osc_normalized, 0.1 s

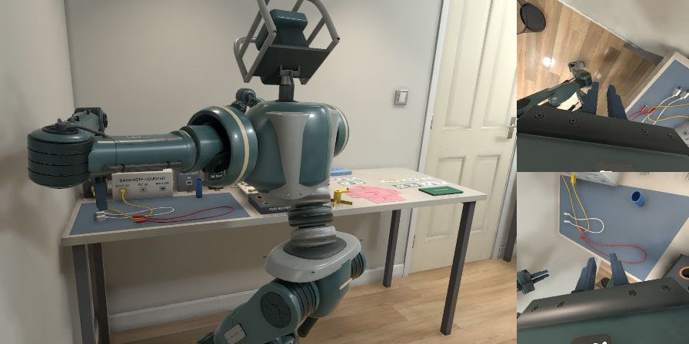R 425 -111 240, 23 50 -84, 7 -86 -50, 26. L 308 372 157, 0 -5 -100, 97 -26 1, 17. Base. Camera -529 733 460, 64 -73 -24, -75 -67 3

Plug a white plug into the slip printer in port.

[0.000, 0.000, 0.000, 0.000, 0.000, 0.000, 0.53, 0.147, -0.047, -0.037, -0.007, -0.014, -0.008, 0.70, 0.000, 0.000, 0.000]
